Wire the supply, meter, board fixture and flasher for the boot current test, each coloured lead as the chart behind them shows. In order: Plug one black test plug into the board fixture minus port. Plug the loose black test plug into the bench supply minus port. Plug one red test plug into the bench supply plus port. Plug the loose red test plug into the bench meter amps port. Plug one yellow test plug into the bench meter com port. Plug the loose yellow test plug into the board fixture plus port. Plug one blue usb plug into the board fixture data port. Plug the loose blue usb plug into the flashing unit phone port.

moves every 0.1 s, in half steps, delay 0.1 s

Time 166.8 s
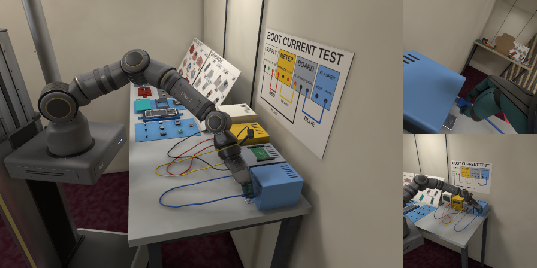C529 R536621384534594503512499401004t512527604i513549605m506538552e453551448

R506500500500500497500
hold
hold
R507500502
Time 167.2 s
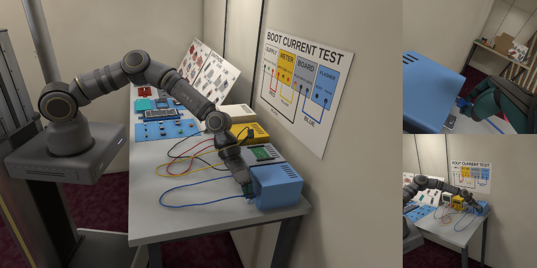C529 R536621384535594503512499401004t511527604i513549605m506538552e453551448

R507500502500502500500
R508500503
R508500503500504500500t510537479i508466478
R510502505
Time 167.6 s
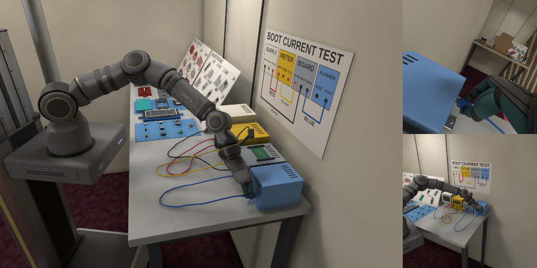C529 R537621384535594502511499401004t511527604i513550605m506538552e453552448

R510502505500504500500
R511502503
R511500503501504499500
R511500503
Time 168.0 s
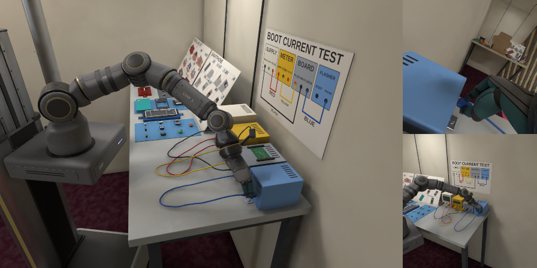C529 R537621384534594501508498400004t512527604i513550605m506538552e453553449

R513502505500502497500
R514502504499502499500
R515504505499504499500
R517504506500504500500
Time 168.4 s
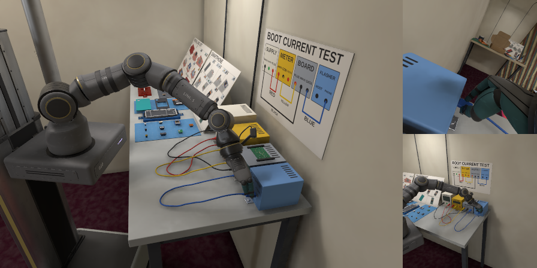C529 R537620385535594501506499400004t511527604i513550605m506538552e453554449

R519504507501504499500
R519502507501504499500
R515502505
R514502506500502497500
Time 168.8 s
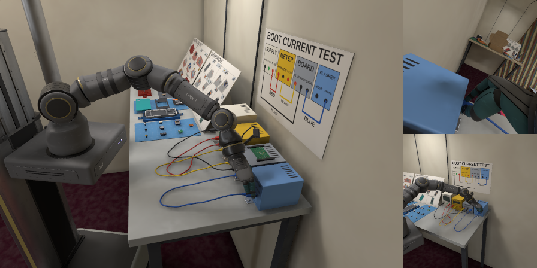C529 R538621385534594500503499400004t512527604i513550605m506538552e454556449

Rt511536479
hold
R513502505
R508502503500494500500
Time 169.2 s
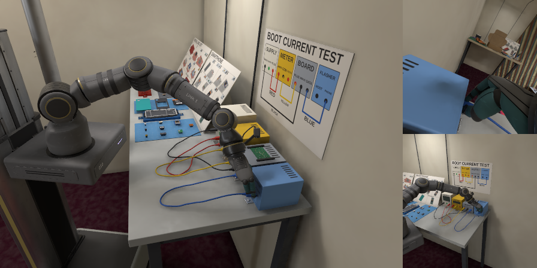C529 R539621385535594499501499400004t511528604i513550605m506538552e454556449

R503502500500490500500
R500502497501486499500
R500500497501486499500
R500500497
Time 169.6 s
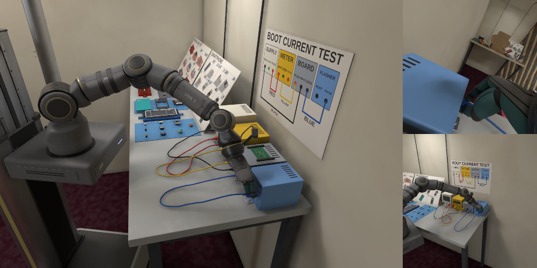C529 R538621385535594501507499400004t514527604i513550605m506538552e454555449

R501500499500494500500
hold
hold
hold
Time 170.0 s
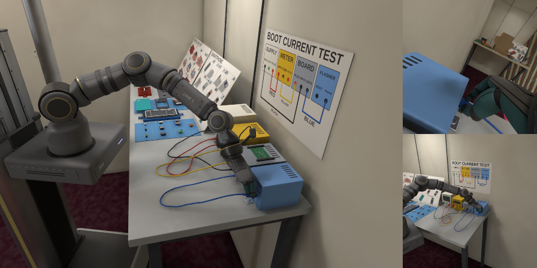C529 R538621385535594502511499401004t515527604i513550605m506538552e453553448

R501500499
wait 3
Rt504524490i504477489
Rt501504499i501496499
Rt500499500i499501500
Rt500499500i499501500
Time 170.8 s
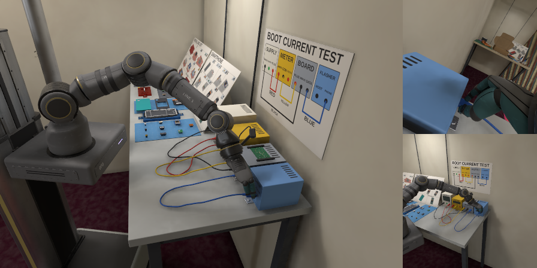C529 R538621385535594503511499401007t515525605i513551605m506538552e453553448

Rt501499500i500502500
Rt501499500i500502500
R499500499t500495499i500506499m500499502
Rt499496500i500505500m500499505
Rt498497500m499500506
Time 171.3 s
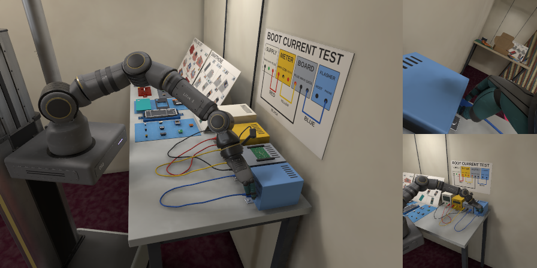C529 R538621385535594503511499401011t515523605i513554605m506538553e453553448

Rt498500500m499500505
R497500500m500500505
R492500497500496500500m500500502
R483500496501492499500m500500502
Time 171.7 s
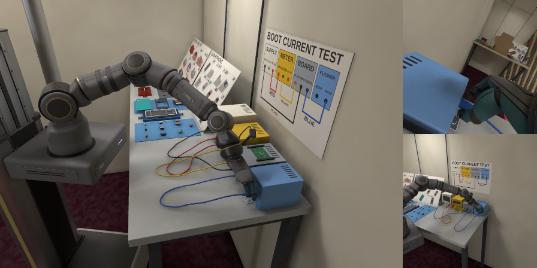C529 R538621385535594503511499401014t513521604i513558605m505537560e453552448

R476500495501490499500
R473500494501488499500
R476502497503490500500m500500501
R482500498503492500500
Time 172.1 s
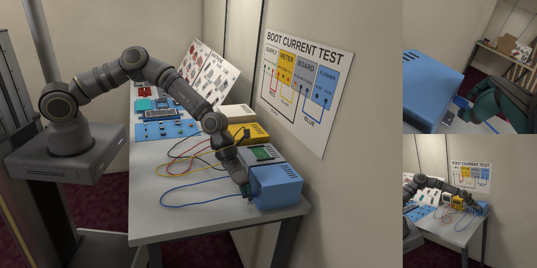C529 R534621384535593505517499401014t513521604i513558605m505537561e451548448

R490500498
R494500497500498500500
hold
hold
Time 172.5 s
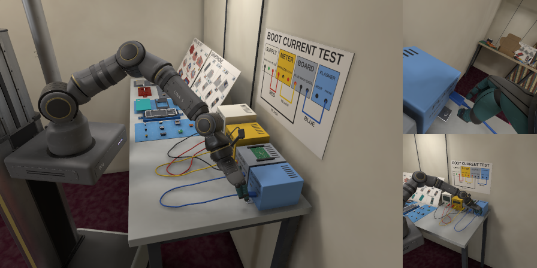C529 R532621384535593507520500402014t513521604i513558605m505537562e450545447

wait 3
R501498501
hold
hold
R500500500
hold
hold
Rt500504500i500495500
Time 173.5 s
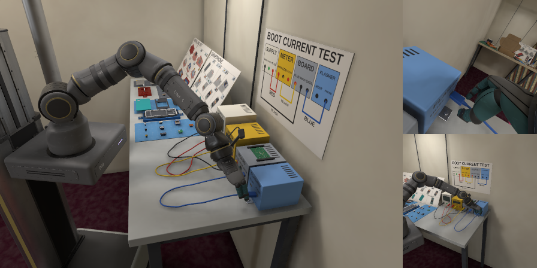C529 R532621384535593507520500402014t513521604i513558605m505537562e450545447

Rt500505500
Ri500495500
Rt500504500i500494500
Rt500504500
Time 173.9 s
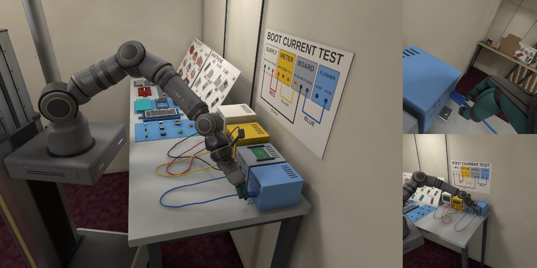C529 R532621384535593507520500402007t513525604i513553606m505537562e450545447

Rt500504500i500498500
Rt500505498i501492497
Rt501514495i503483493m500500497
Rt502520492i504478490
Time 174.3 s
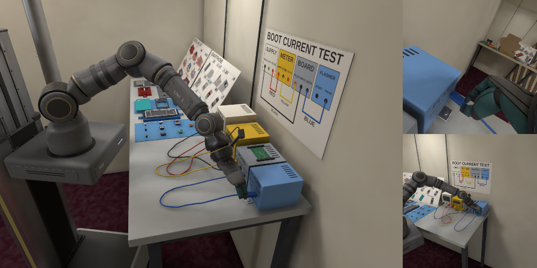C529 R532621384535593507520500402000t513530604i514547605m505537562e450545447

Rt501513495i503485494
Rt501511496i502487495m500500497
Rt501511496i502485494
Rm500500497
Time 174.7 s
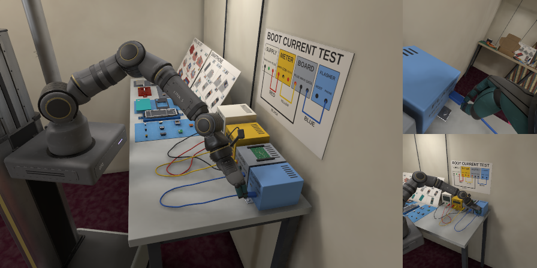C529 R532621384535593507520500402000t514532603i514547605m505537558e450545447

Rt500507498i501489496
Rm500500498
Rt499506498i499490496m500500498
R504500502500502500500t500505498i501492497m500500498
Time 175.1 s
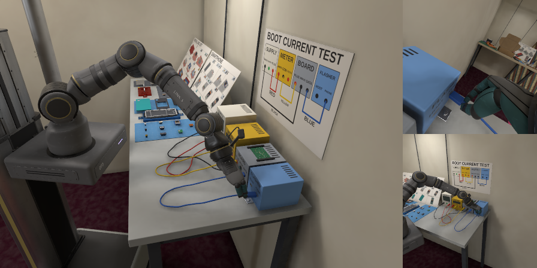C529 R532621384535593507520500402000t513532604i514547605m505537555e450545447

R506500503t500503499i501493498m500501498
R508500503500504500500t500502500i501495499m500501499
R510500505500504500500m500500501
R513500505500506500500t500501500i500496499m500499502
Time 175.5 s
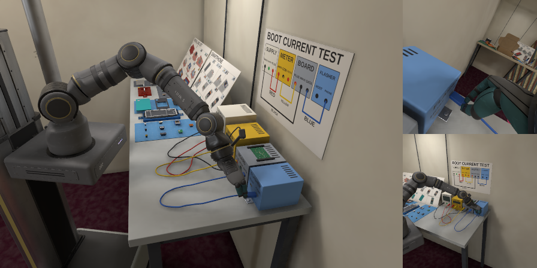C529 R532621384535594506518500402000t512531604i514547605m505538553e450546448

R514500506501506499500m500499503
R515500505501506499500i501497499m500500503
R517500506500504497500t501500500m500500503
R517502506499504499500m500500503
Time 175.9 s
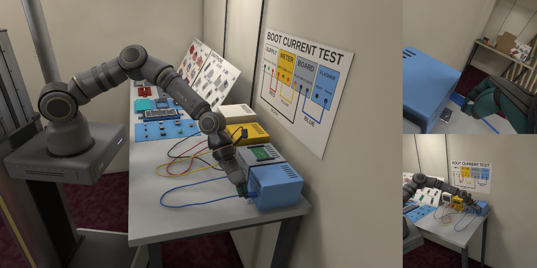C529 R533621384535594505513500401000t512531604i513548606m505537557e451548449

R518502508499504499500
R519500509501504499500i500496499m500500502
R521500511501504499500i501496499
Rt502499500
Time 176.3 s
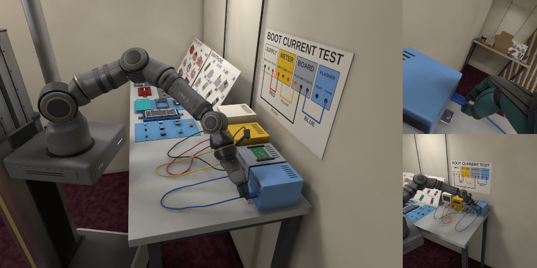C529 R534621385535594503510500400001t512531604i513552607m505537560e452551450

Rt501500500m500500501
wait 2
R514502506500496497500
R511502506500492497500
R507500505500490497500
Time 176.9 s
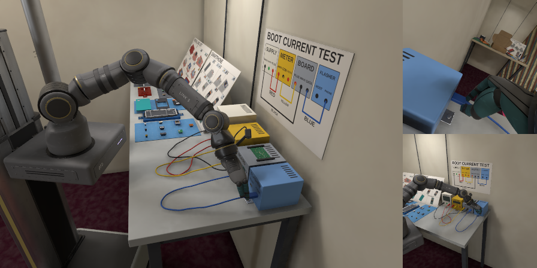C529 R534621385535594503509500400002t512530604i513553607m505537561e452551450

R504500502501488499500
R501500501501488499500
R499500501501488499500
R497500500500490500500
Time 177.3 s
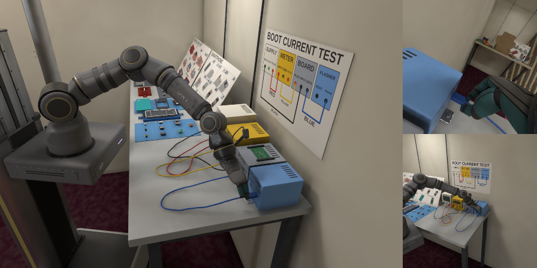C529 R533621385535594505514500401002t513530604i513552607m505537561e451548449

R496500498500492500500
R496500501500494500500i500497498m500500502
Ri500497498
R499498501m500500501
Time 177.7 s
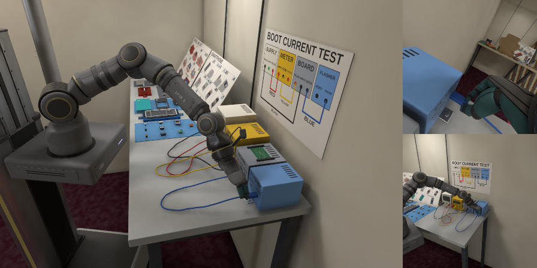C529 R533621384535593507519500402001t513530604i513550606m505537561e451546448

Ri500496499
Rt500498500i500497499
R500500500t500492500i500504499
Rt500487500i500511499
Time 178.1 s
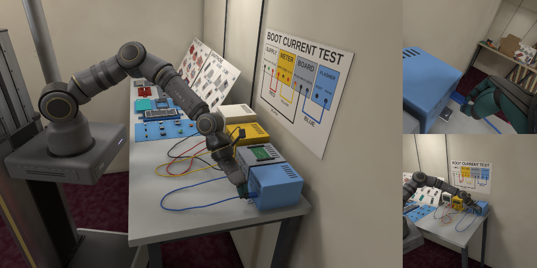C529 R533621385535593507520500402004t512528604i513552605m505537563e450545448

Rt500487500i500514499
Ri500511500
Ri500504501
Ri500500501
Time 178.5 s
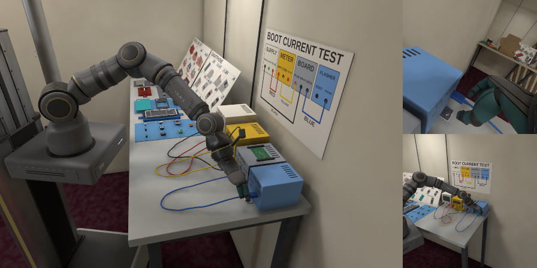C529 R533621385535593507520500402022t512516604i513565605m505537563e450545448

R494490497
R487478495
R475456493
R461436490
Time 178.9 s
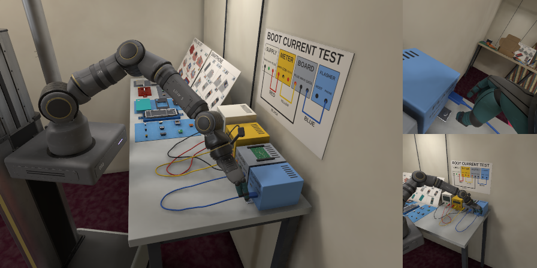C529 R531619384535593507520500402023t512515604i513564605m505537563e450544448

R448416488
R440400484
R434390484
R433386482
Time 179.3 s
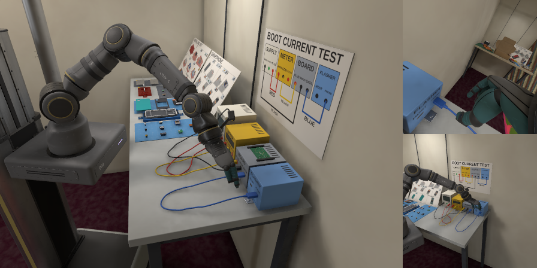C529 R522604382535593507520500402023t512515604i513564605m505537563e442533448

R437394484
R446406485
R457428488
R468448491e461472492
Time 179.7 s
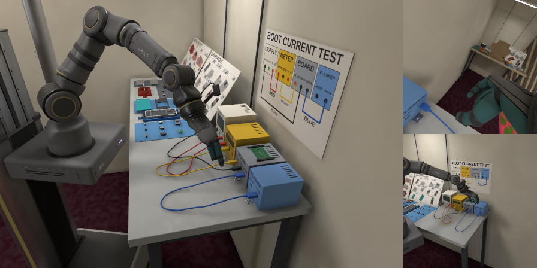C529 R511584379535593507520500402023t512515604i513564605m505537563e427520448

R482468495
hold
hold
R500498497
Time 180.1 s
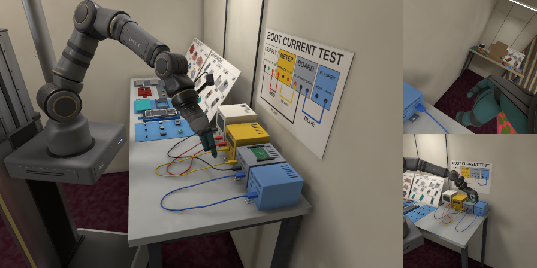C529 R508580379535593507520500402023t512515604i513564605m505537563e424518447

hold
hold
hold
hold
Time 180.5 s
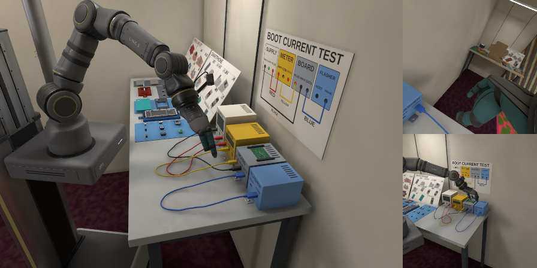C529 R508580379535593507520500402023t512515604i513564605m505537563e424518447

hold
hold
hold
hold
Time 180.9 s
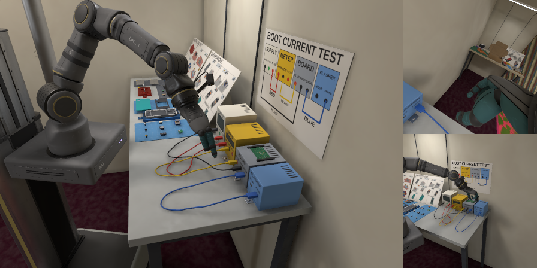C529 R508580379535593507520500402023t512515604i513564605m505537563e424518447

done
